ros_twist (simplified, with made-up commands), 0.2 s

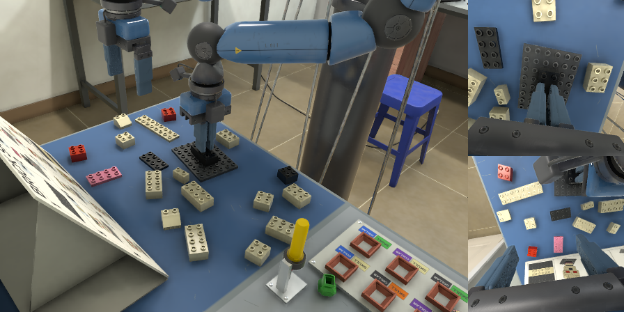R 422 -184 186, 0 0 -100, 0 100 0, 94. L 317 -76 44, 0 0 -100, -99 15 0, 9. Base. Camera 785 457 539, -58 -55 -59, -72 69 7

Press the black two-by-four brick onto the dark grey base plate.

right_twist: {linear: {x: 0.000, y: 0.000, z: 0.000}, angular: {x: 0.00, y: 0.00, z: 0.00}}
right_gripper: {position: 0.094}
left_twist: {linear: {x: 0.000, y: 0.000, z: -0.066}, angular: {x: 0.00, y: 0.00, z: 0.00}}
left_gripper: {position: 0.009}
cmd_vel: {linear: {x: -0.001, y: 0.002}, angular: {z: 0.00}}
